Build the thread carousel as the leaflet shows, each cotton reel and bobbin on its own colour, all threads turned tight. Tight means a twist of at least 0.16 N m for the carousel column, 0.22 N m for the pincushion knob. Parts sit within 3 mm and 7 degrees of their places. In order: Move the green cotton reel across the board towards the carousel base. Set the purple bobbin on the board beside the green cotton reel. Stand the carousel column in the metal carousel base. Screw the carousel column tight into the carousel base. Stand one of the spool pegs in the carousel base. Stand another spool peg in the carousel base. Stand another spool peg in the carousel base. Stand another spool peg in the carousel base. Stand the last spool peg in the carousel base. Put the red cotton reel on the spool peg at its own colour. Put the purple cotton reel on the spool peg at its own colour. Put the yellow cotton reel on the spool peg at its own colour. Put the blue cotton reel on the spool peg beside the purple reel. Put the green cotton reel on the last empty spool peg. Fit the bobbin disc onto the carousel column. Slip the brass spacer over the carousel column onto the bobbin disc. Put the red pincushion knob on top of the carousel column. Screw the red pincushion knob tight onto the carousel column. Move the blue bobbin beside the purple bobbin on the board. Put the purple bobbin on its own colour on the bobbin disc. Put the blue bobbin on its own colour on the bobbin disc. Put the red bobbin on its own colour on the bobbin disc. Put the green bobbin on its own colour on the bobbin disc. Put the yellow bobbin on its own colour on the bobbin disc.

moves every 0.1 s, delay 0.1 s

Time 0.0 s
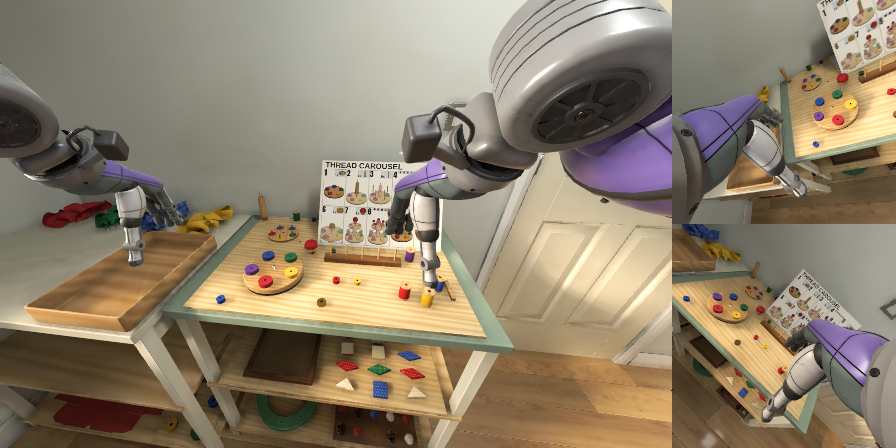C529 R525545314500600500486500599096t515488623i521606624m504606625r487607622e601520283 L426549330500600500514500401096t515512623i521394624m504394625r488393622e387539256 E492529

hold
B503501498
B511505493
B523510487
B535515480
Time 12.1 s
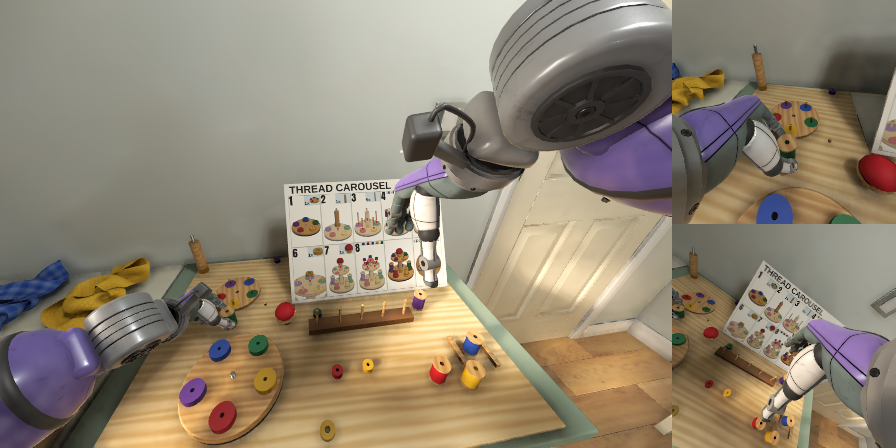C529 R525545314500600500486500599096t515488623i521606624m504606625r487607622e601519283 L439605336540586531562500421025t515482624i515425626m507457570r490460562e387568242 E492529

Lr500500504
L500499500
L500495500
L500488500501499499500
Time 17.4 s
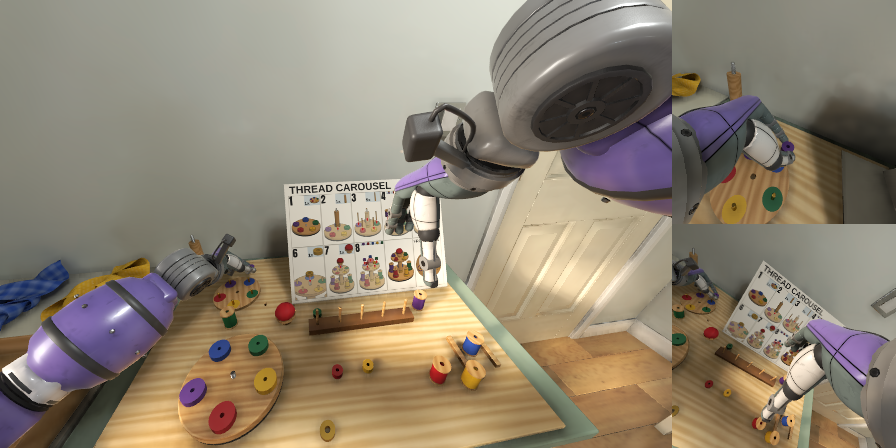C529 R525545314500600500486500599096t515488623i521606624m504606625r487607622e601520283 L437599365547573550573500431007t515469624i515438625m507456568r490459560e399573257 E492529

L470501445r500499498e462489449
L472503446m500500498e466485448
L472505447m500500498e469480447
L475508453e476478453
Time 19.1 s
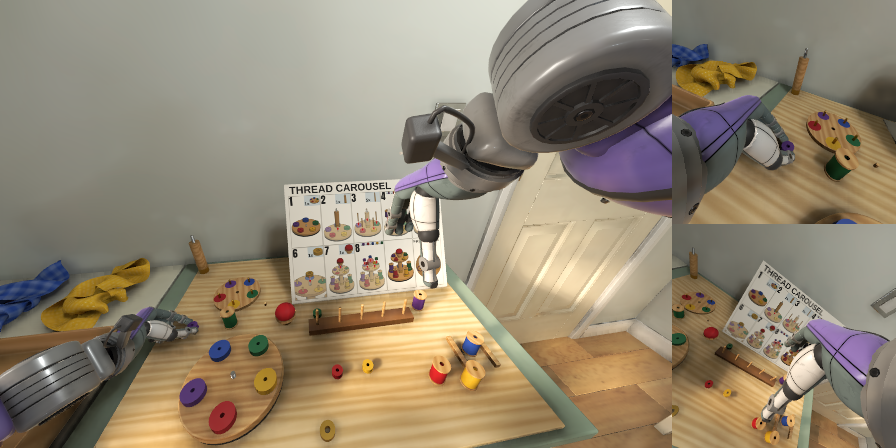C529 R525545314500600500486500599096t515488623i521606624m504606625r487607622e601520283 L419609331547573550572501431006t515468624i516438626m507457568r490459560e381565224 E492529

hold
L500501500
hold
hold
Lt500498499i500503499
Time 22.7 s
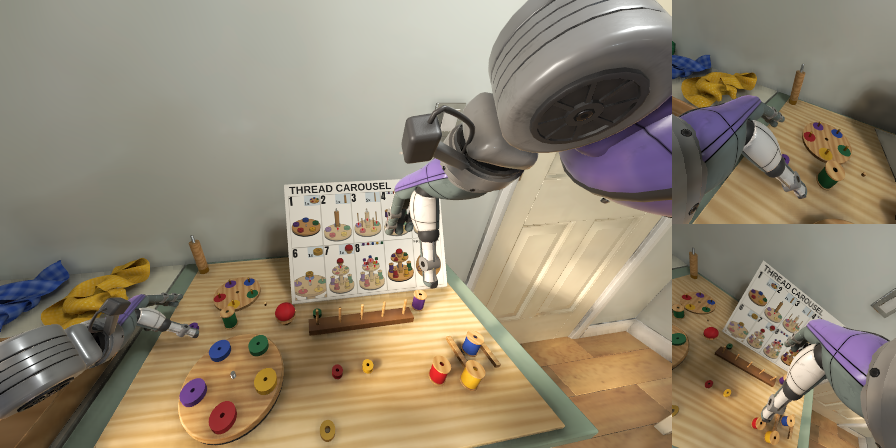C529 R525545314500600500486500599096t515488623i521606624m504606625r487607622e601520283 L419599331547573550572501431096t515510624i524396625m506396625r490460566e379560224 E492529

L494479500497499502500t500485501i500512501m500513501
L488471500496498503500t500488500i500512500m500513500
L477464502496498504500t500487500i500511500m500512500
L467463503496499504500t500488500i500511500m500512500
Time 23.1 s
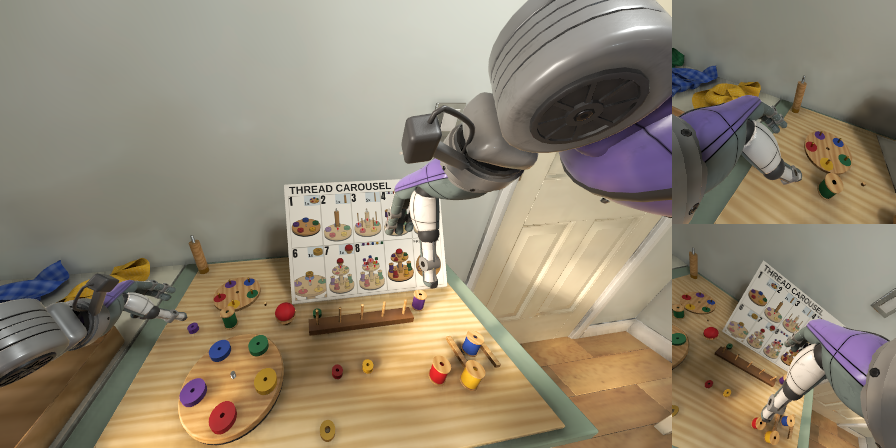C529 R525545314500600500486500599096t515488623i521606624m504606625r487607622e601520283 L414588332543577547574501432062t515491624i524413626m506414625r490460566e378555224 E492529

L457464505495499504500t500495500i500511500m500506500
L452469508495498504500t500497500i500504500m500505500
L450473515496498504500t500502500m500501500e500491510
L450477522496498504500t500490499i500504499m500506499r500500499
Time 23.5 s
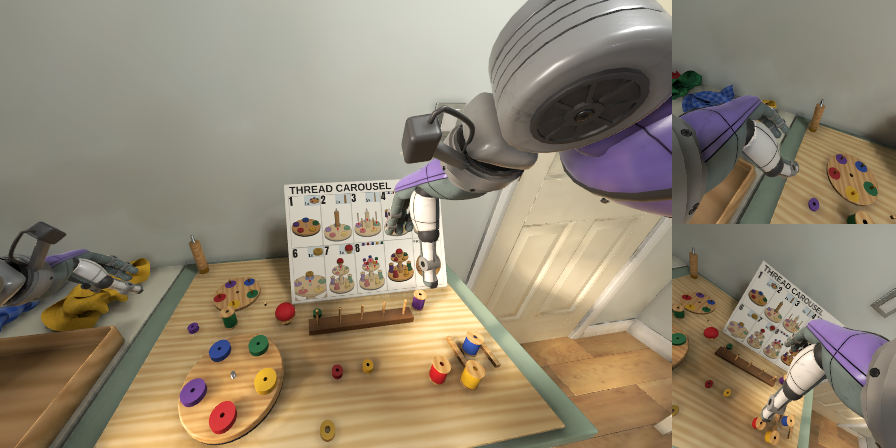C529 R525545314500600500486500599096t515488623i521606624m504606625r487607622e601520283 L394574335537582543575501434049t515485624i524421626m506421625r490460566e377549226 E492529

L457481533496498504500t500499500i500503500m500502500r500501500
L468487543495498504500t500492499i500505499m500505499r500500499
L487492552495498504500t500503500i500500501m500499500r500500501
L505496556496498504500i500499500
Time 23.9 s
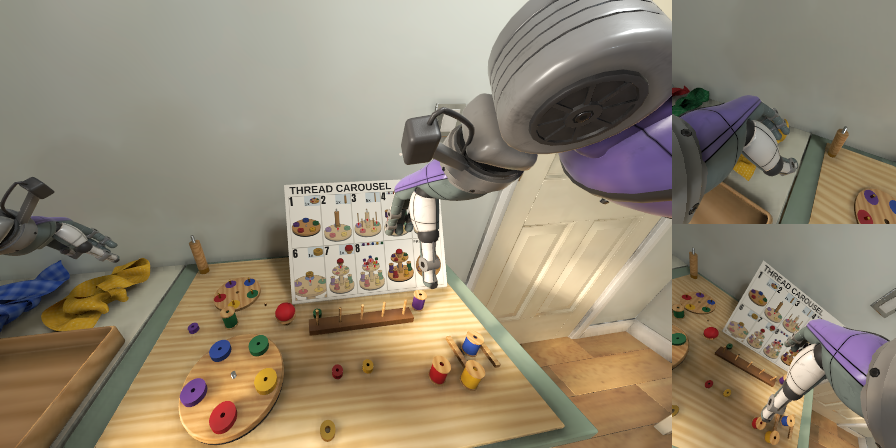C529 R525545315500600500486500599096t515488623i521606624m504606625r487607622e601520283 L381568352533587538576499435039t515479624i524425625m506426625r490460565e383551245 E492529

L522501556496497505500
L531503552496497505500e538490555
L535505546496497505500
L535507541496498505500
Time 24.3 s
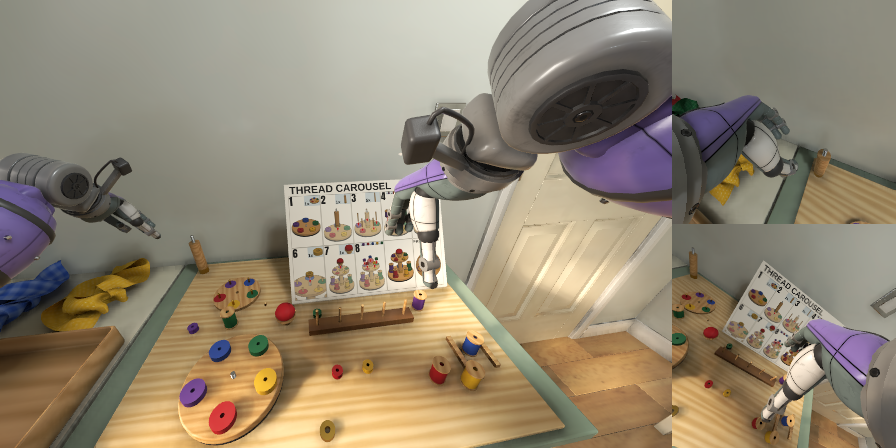C529 R525545314500600500486500599096t515488623i521606624m504606625r487607622e601520283 L389569370528590533578499437044t515483624i524424625m506424625r490460566e394549264 E492529

L530511530496498505500
L522514520496498505500
L510513510
L504511504499499502500
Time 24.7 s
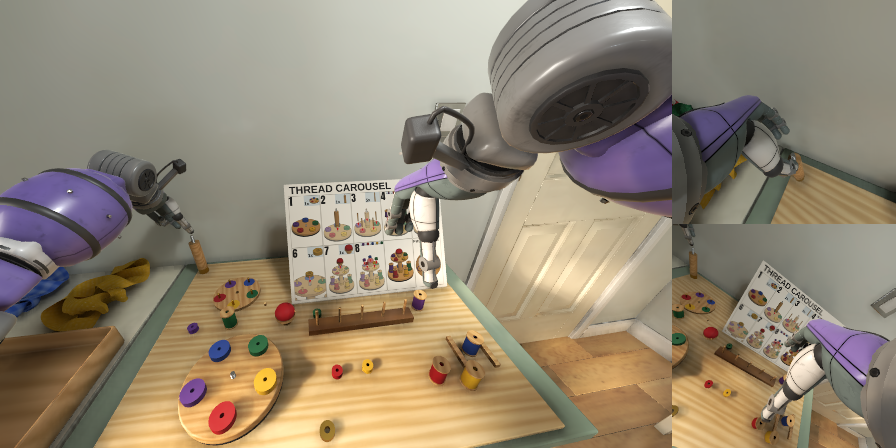C529 R525545314500600500486500599096t515488623i521606624m504606625r487607622e601520283 L400574382522594528579500439044t515483624i524423625m506424625r490460566e411545279 E492529

L500506501499499501500
L501502500
L501500500
hold
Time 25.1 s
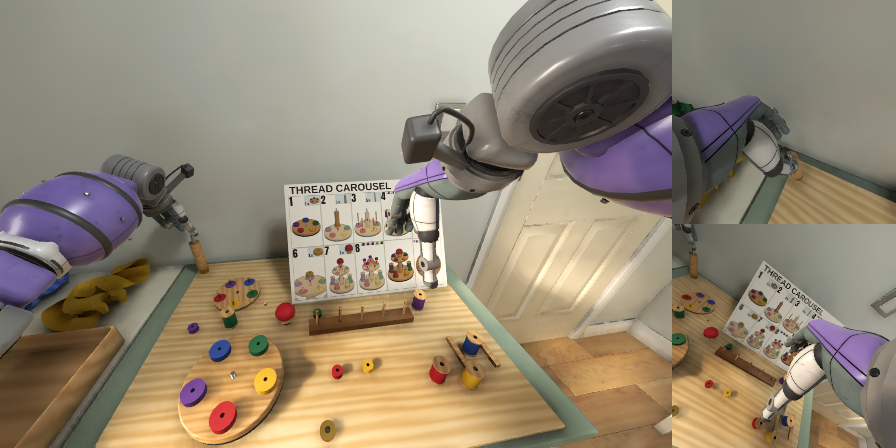C529 R525545314500600500486500599096t515488623i521606624m504606625r487607622e601520283 L400576382521594527580500440044t515483624i524423625m506424625r490460566e411546279 E492529

L499502500
L500506500
L500511500
L501518500
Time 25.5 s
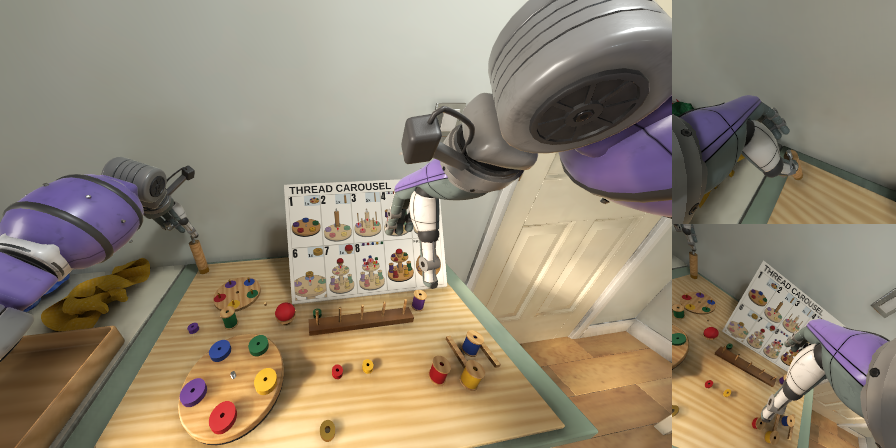C529 R525545314500600500486500599096t515488623i521606624m504606625r487607622e601520283 L400578382521594527580500440044t515483624i524423625m506424625r490460566e411547279 E492529

L501522500501499500500
L501523500
L501518500
L501513500
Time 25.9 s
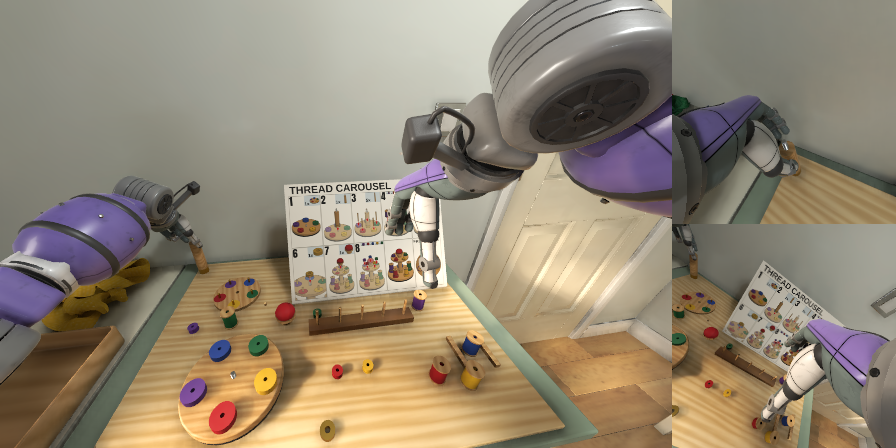C529 R525545314500600500486500599096t515488623i521606624m504606625r487607622e601520283 L401587382521594528580500441044t515483624i524423625m506424625r490460566e411552278 E492529

L500506500
L500503500
hold
hold
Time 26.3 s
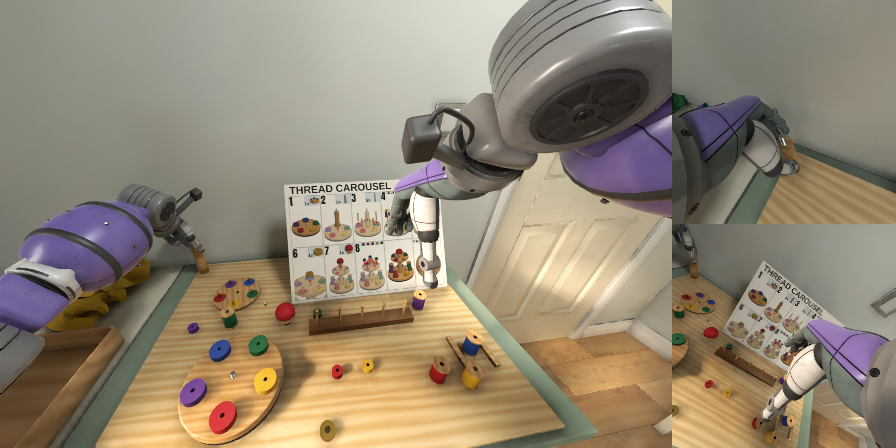C529 R525545314500600500486500599096t515488623i521606624m504606625r487607622e601520283 L401589382520594528580500441044t515483624i524423625m506424625r490460566e412552278 E492529

hold
Lt500495500i500504500m500504500
hold
Li500504500m500504500
Lt500497500i500504500m500504500
Lt500497500i500504500m500504500
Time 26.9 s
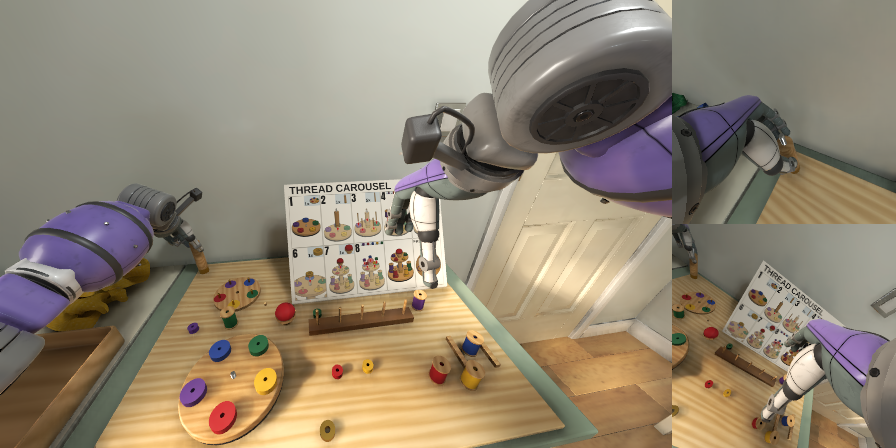C529 R525545314500600500486500599096t515488623i521606624m504606625r487607622e601520283 L401589382520594528580500441036t515478624i524427625m506427625r490460566e412552278 E492529

Lt500497500i500504500m500504500
Lt500497500i500504500m500504500
Lt500497500i500504500m500504500
Lt500497500i500504500m500504500
